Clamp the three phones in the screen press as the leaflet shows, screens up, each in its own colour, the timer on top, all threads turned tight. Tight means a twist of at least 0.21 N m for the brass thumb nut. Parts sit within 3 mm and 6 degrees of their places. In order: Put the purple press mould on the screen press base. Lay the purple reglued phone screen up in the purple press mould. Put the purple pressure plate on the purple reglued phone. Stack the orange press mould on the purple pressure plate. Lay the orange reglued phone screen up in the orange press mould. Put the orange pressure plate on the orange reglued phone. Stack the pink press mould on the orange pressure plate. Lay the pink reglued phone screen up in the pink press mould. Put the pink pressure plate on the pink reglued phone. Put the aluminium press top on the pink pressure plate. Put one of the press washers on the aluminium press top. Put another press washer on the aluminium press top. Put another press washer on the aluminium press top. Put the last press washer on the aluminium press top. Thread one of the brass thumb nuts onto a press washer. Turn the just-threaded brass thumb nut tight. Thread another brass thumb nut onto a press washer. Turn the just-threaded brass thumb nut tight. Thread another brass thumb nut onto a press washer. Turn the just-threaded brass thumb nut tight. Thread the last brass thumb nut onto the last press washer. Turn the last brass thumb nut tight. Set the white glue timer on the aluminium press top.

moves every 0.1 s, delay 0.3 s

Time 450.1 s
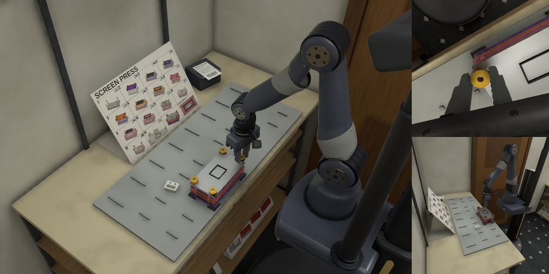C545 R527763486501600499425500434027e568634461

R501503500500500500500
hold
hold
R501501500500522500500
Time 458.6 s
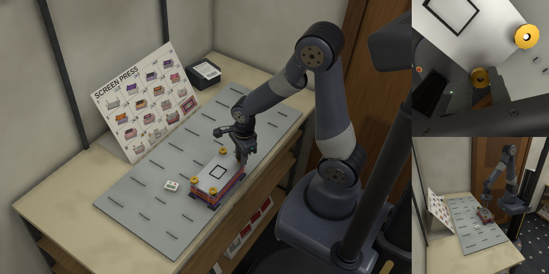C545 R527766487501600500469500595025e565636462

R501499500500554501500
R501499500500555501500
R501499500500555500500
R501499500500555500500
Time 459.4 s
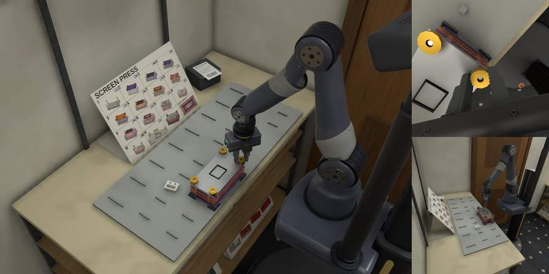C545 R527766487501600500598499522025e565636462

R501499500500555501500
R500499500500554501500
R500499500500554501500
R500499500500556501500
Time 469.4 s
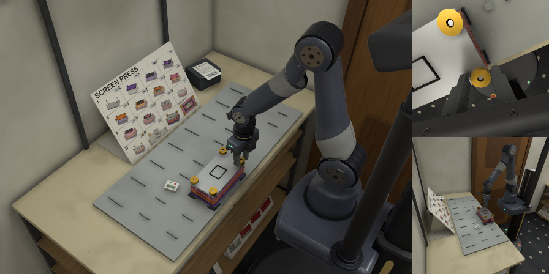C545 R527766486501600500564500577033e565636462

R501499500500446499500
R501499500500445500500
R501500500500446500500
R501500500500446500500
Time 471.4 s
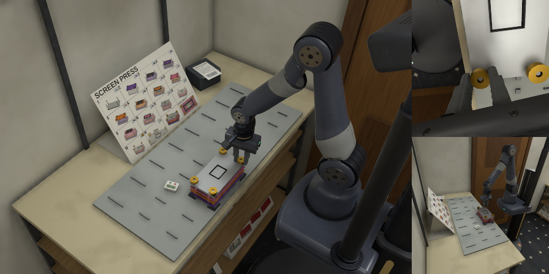C545 R527767486501600499414501550025e564636463

R501499500500555501500
R501499500500555500500
R501499500500554500500
R501499500500554500500
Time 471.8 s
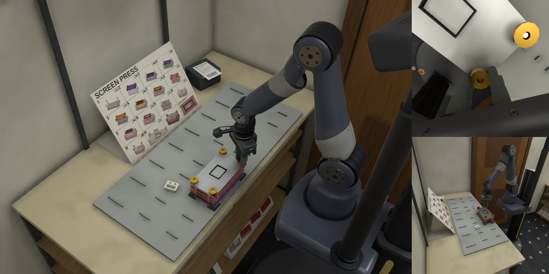C545 R527767487500600499473501596025e564636463

R501499500500556500500
R501499500500556500500
R501499500500555500500
R501499500500556500500
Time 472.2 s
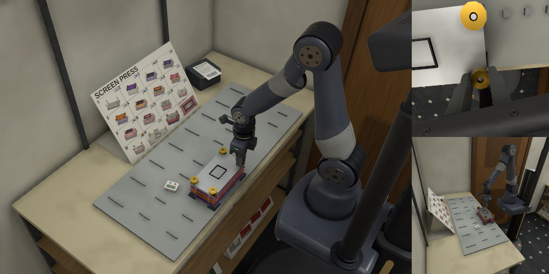C545 R527767487501600499553500585025e564636463

R501499500500554500500
R501499500500555500500
R501499500500556500500
R501499500500554500500
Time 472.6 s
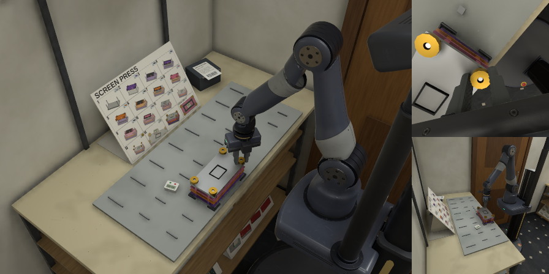C545 R527767487501600499598499518025e564636463

R501499500500554500500
R500499500501547500500
R500499500501539500500
R500499500500530501500
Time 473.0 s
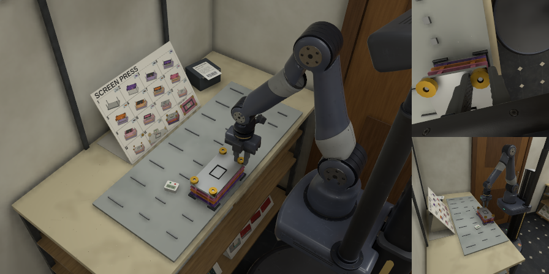C545 R527767487501600499580499440025e564636463

R500499500500522501500
R501499500500512500500
R501499500500505500500
hold
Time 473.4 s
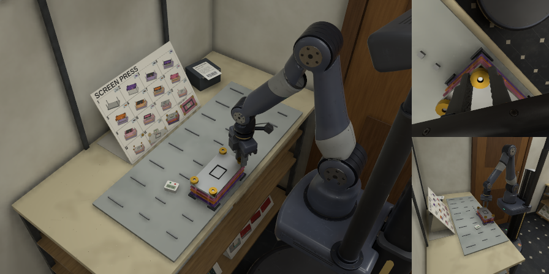C545 R527767487501600500540500408025e564636463

hold
R501499500500502500510
R501499500500502500509
hold
hold
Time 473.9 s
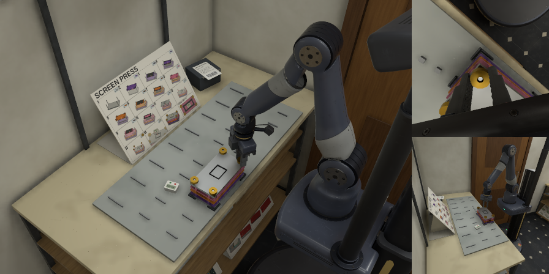C545 R527767487501600500534500406026e564636463

R500496500500498500500
R500489500500494500500
R497482499500483500500
R490479498500468500500
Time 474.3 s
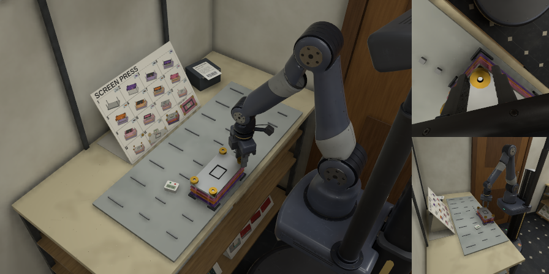C545 R527767487501600500533499406035e564636463

R478484495500457500511
R464495492500452500500
R456505490500451500500
R454508489500451500500
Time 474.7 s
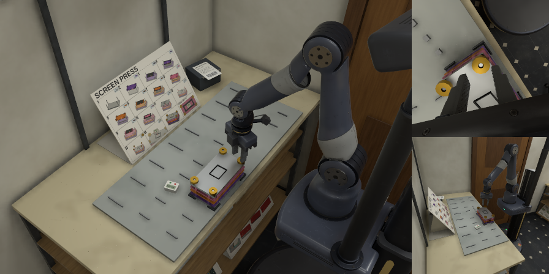C545 R523759486500600500564500423035e568634459

R452508488500450501500
R453509488500451500500
R453509489500451500500
R454508490499451500500
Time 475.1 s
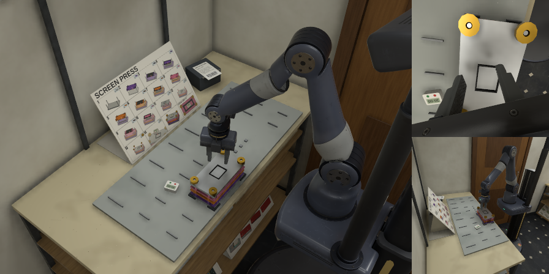C545 R504761481500600500599500487046e558638460

R455508489499451500500
R455509489500451501500
R461513491500458501500
R472519493500470500500
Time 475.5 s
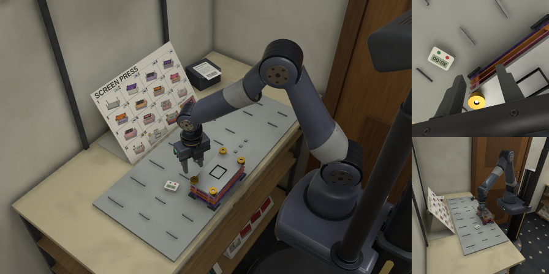C545 R483765477501600500581499559046e543646460

R484521496500482500500
R494518499500493501500
R500512500
hold
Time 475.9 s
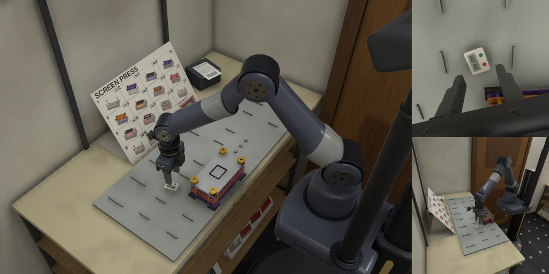C545 R468772473501600500538500592046e530656459

R501500500
hold
hold
R502507501
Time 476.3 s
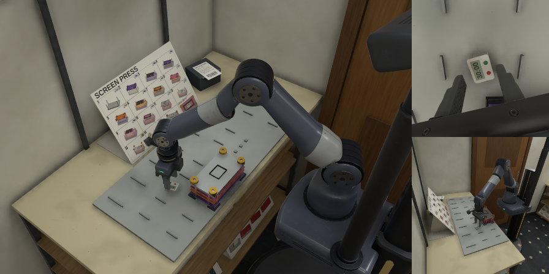C545 R467777473501600500535500594046e527660459

R502515501
R502517501
R501513500
R501508500
hold
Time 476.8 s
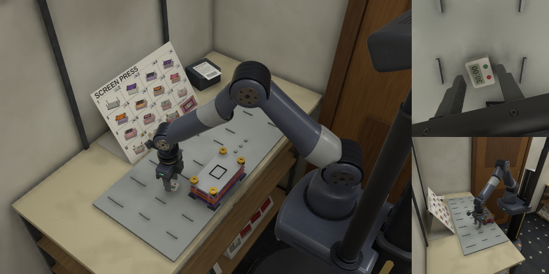C545 R467781473501600500535500594046e525661460

hold
R502499500500500500479
hold
hold
hold
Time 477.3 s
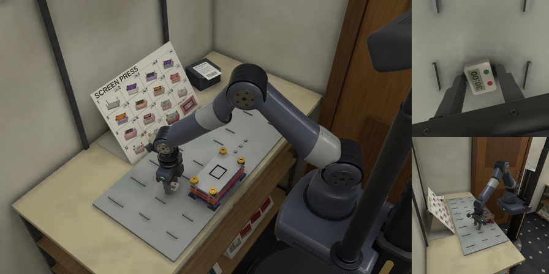C545 R467784473501600500535500594046e524664460

hold
hold
R501493501500502500500
R501485501500506500500
R501476500500515501500
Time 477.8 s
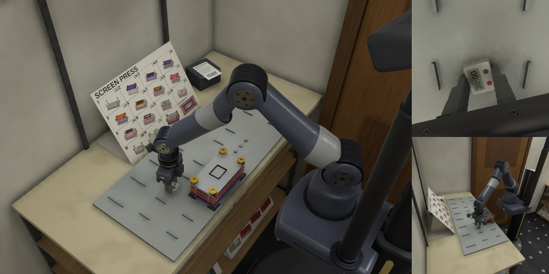C545 R467784473501600500535500594033e524664460

R501470500500524500500
R503467501500529500500
R507468501500530500500
R512472501500531500500
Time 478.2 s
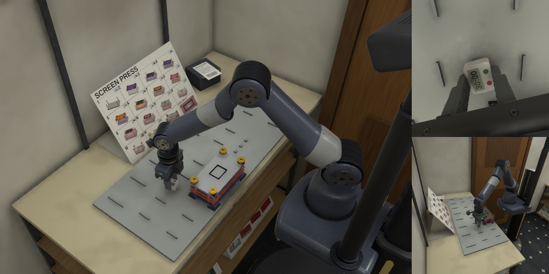C545 R467779473500600500546500589033e526660459

R516476501500531500500
R521482502500531500500
R526486502500531500500
R531492503500531500500
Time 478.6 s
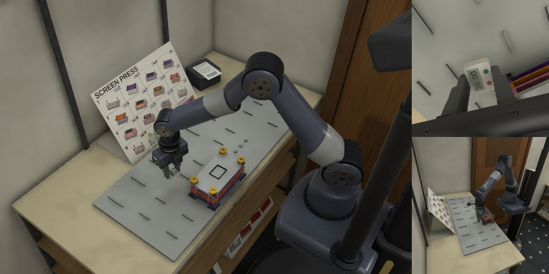C545 R469765473501600500580500559033e534653458

R534496503500531500500
R537498503500531500500
R537498503500529500500
R539500503500529500500
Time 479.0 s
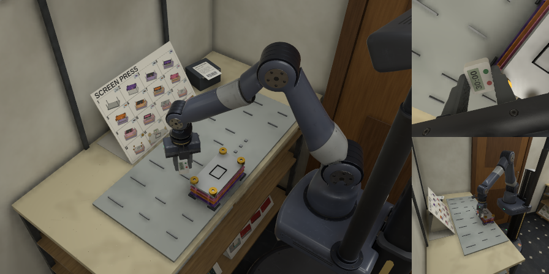C545 R480759474500600500599499516033e543646457

R540503503499530500500
R533505503499528499500
R522507502500523499500
R512509501500513500500
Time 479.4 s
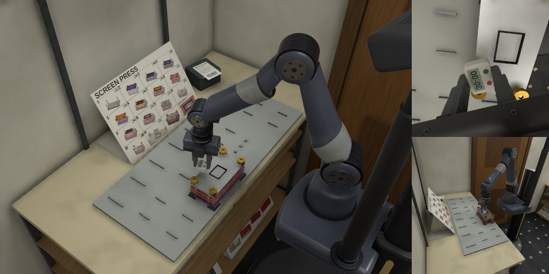C545 R496759475500600500596500471033e553640457

R508510501500505500500
R505506501
R502502500
hold
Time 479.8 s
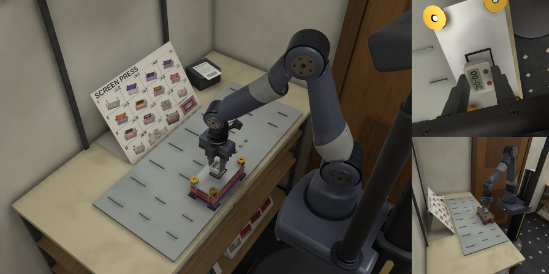C545 R506762476501600499581499441033e557638458

hold
R500502500
R500505501
R500506501
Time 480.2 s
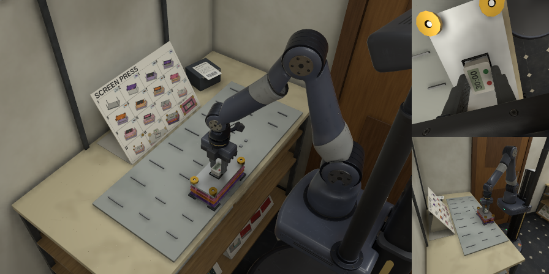C545 R507764476501600499580499440033e556638458

R501506500
R501504500
hold
hold
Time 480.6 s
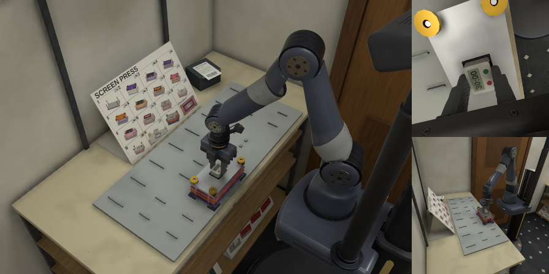C545 R507766476501600499580499441033e554639459

R501500500500501500510
R501500500500501500508
hold
hold
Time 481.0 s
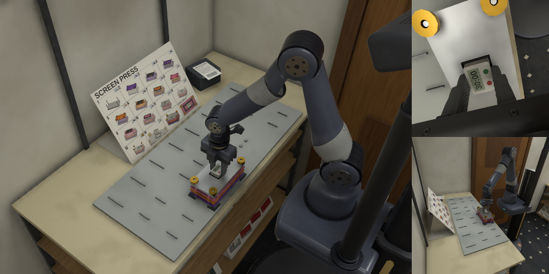C545 R507767476501600499580499440033e554639459

R501496500
R501490500
R502480500500500500540
R504468499500500500540
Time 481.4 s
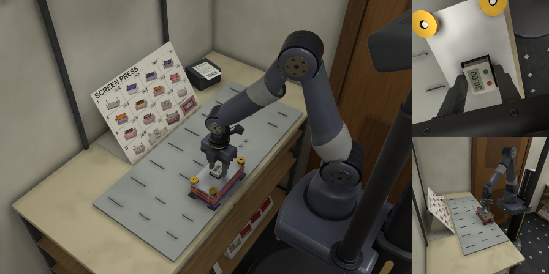C545 R507767476501600499580499440041e554639459

R508461495500500500540
R516460489500500500540
R522465484500500500540
R527472481500500500540
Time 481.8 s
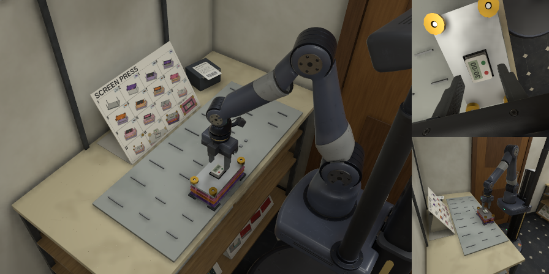C545 R508756475501600499580499440055e560636456

R525479483500500500533
R517487488
R509494494
R504498498
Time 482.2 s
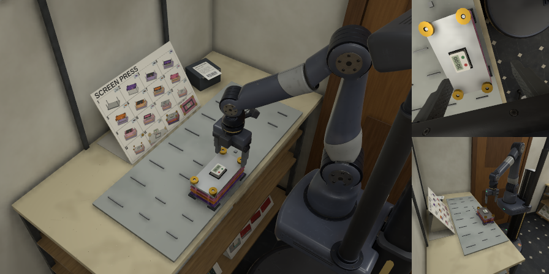C545 R517742468500600500580500440091e579630449

hold
hold
hold
hold
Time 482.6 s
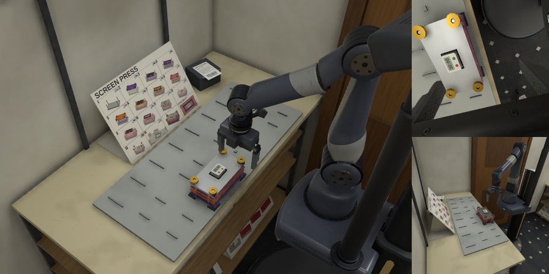C545 R521739466500600500580499440110e586629447

hold
hold
hold
hold
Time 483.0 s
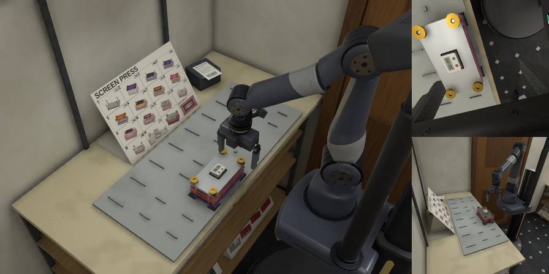C545 R521739466501600500580499440110e586629447

hold
hold
hold
hold
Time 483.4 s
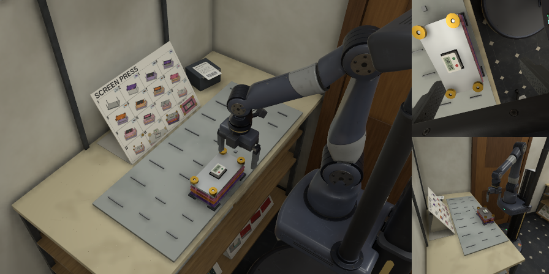C545 R521739466501600500580499440110e586629447

done
